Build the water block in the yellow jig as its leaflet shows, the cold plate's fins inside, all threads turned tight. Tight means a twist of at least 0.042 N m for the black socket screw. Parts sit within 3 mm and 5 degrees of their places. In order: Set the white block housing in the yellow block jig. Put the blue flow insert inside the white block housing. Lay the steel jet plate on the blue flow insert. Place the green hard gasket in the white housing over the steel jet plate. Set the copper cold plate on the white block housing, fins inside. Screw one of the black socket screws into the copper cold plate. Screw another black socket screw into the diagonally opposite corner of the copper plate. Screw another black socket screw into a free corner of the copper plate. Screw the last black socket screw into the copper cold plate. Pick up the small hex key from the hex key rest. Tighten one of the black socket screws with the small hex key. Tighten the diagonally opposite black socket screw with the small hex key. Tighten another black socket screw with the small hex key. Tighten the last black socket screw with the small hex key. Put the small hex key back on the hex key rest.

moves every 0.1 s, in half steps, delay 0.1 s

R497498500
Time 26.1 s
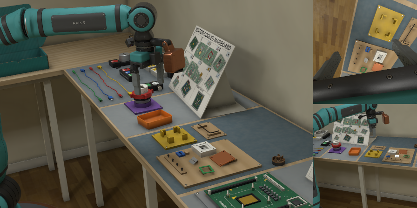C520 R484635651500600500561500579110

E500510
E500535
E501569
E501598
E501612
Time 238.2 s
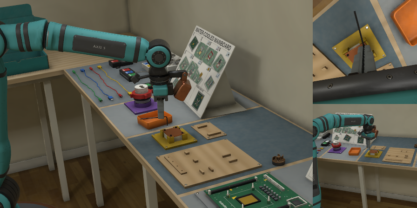C520 R492670672495600503488496599002

R530502504500444500500
R524504503500454498500
R516504501501468498500
hold
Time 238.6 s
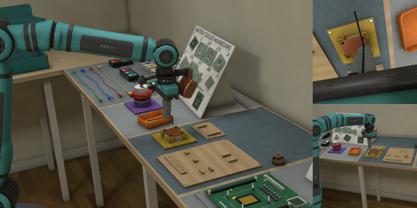C520 R497671673495600502461496592002

hold
hold
hold
R501502503497504501500
R505508504497506501500
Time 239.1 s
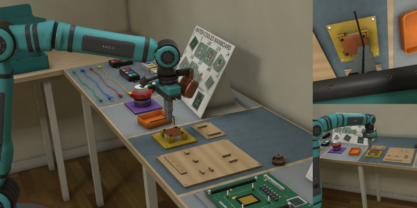C520 R497671673495600502459496591002

hold
hold
hold
R498498499498500499500
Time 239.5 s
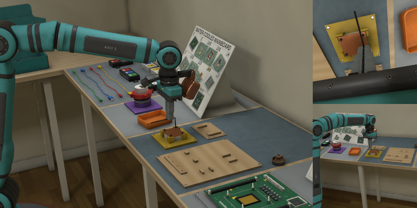C520 R498673673494600501461497592002

hold
hold
hold
R497500501500506500500
R497502503500514500500
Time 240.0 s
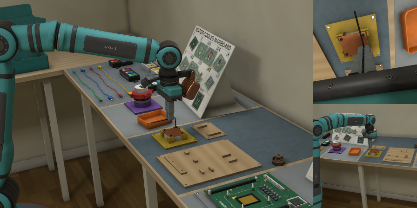C520 R498673673494600500461498592002

R498504506500524500500
R495504507500530500500
R495502507500532500500
R496500505500532500500
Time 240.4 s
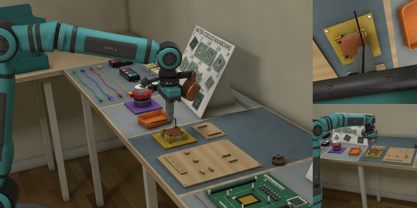C520 R498674674494600501472498596002

hold
R498498502500514500500
hold
hold
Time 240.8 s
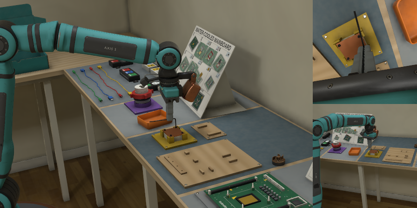C520 R498674675495600502484498599002

hold
hold
R498498502500512500500
R497498504500526500500
R497498506500538500500
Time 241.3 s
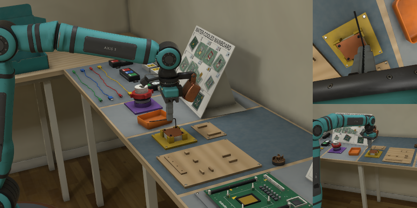C520 R498674675495600502486498599002

R497498508500544500500
R498498508500546500500
R498498508502546500500
R498498508502544500500
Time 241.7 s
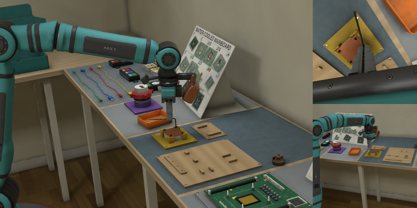C520 R498674676495600503509498600002

R499498506502538500500
R499498504500528500500
hold
hold
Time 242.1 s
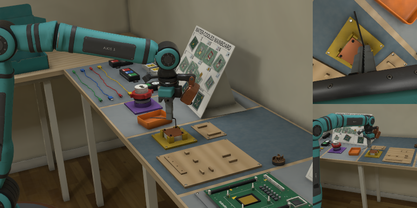C520 R498674677496600504528497596002

hold
hold
R498498499500488500500
R497496497500474500500
R496496495500468500500
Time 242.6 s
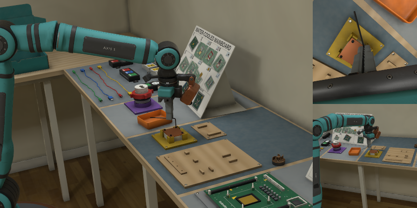C520 R498674677496600504528497596002

R497494495500470500500
R497490496502480500500
R497484494500488500500
R494478485500486500500
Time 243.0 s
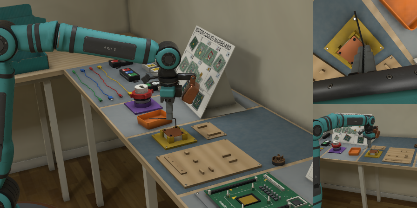C520 R498674676495600503513497599002

R489476471500478500500
R481480452500466500500
R478488437500456500500
R474494427500448500500
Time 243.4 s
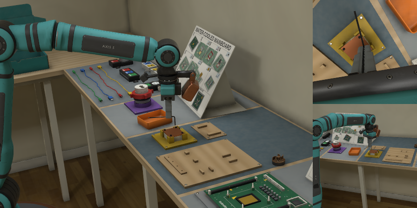C520 R497670672495600503499497600002

R473498423500446500500
R476502429500450500500
R479504441500458500500
R485504461
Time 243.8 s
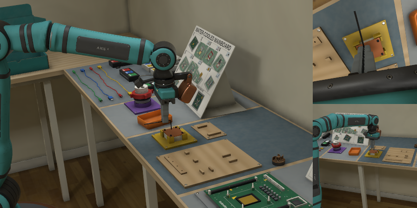C520 R493671660494600502472497596002

R492502480500486500500
hold
hold
hold
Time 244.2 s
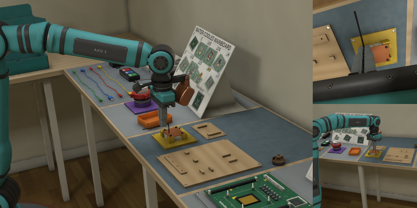C520 R492671657494600501464497593002

R502504501
R506508500500498500500
R508508501
hold
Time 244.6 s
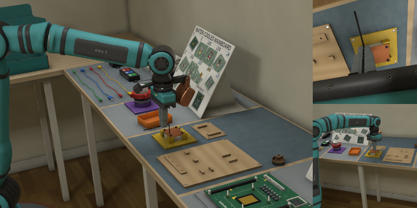C520 R493673657494600501463497593002

hold
R497498501
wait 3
R497500501500506500500
R497502501500514500500
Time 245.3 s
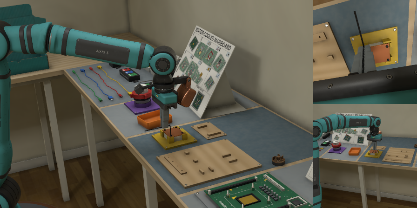C520 R493673657494600501463497593002

R497504503500524500500
R496504505500530500500
R496502505500534500500
R496500505500532500500
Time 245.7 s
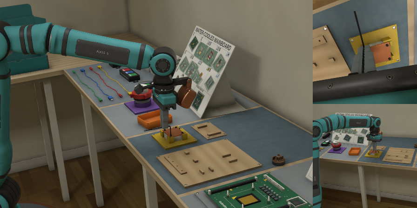C520 R493674657494600502472497596002

R495498503500522500500
hold
hold
R498498500500502500500
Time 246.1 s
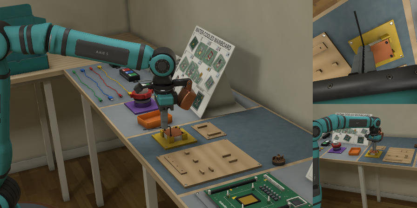C520 R493674658494600502486497599002

hold
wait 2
R498498502500514500500
R497498504500526500500
R497498506500538500500
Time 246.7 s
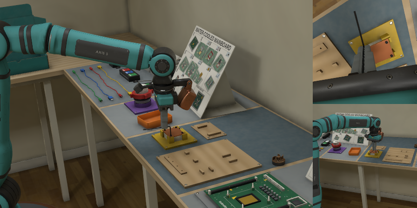C520 R493674658494600503489497599002

R497498508500544500500
R498498508500546500500
R498498508500546500500
R499498508500544500500
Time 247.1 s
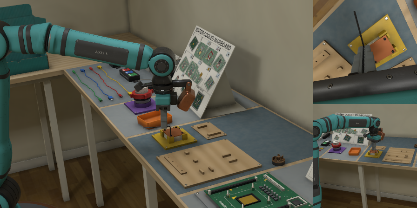C520 R493674659495600504511497599002

R499498506500538500500
R499498504500528500500
hold
hold
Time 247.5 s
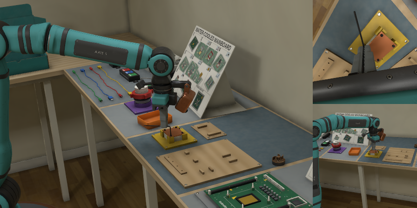C520 R493674660496600504530497595002

hold
hold
R497498497500488500500
R496498495500474500500
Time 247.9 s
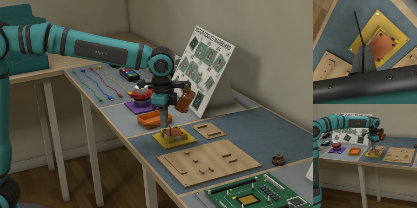C520 R493674660496600505531497595002

R496496493500468500500
R496494495500470500500
R497490497500480500500
R500484500
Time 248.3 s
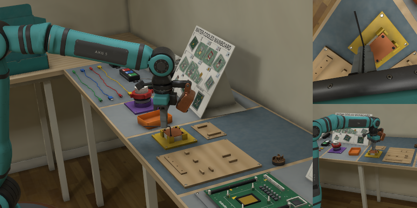C520 R493674660495600504516497599002

R515480506502508500500
R536478513504526497500
R568486525507548495500
R596496536509566492500
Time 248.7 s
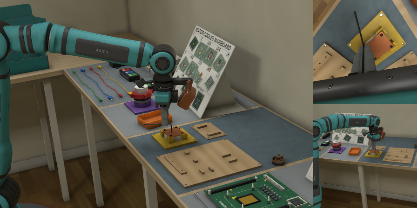C520 R495671660495600505518496598002

R613504542510578491500
R621506543511584490500
R622506544513586490500
R623506544513586490500
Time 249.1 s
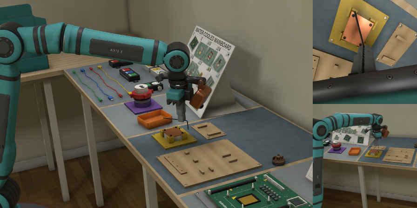C520 R513672667503599510557490581002

R620506542511586488500
R615508541511580489500
R586516530509562492500
R554524519506540494500
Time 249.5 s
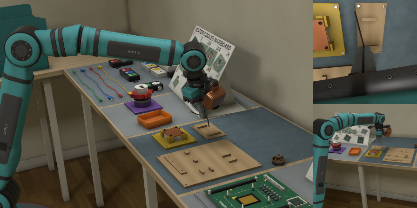C520 R532673673514598512586482547002

R525522508
hold
hold
hold
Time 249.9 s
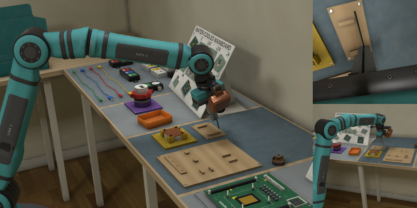C520 R537677675517598512591480536002

hold
R494504500
R492510499
R484514496
R477514493501500498500
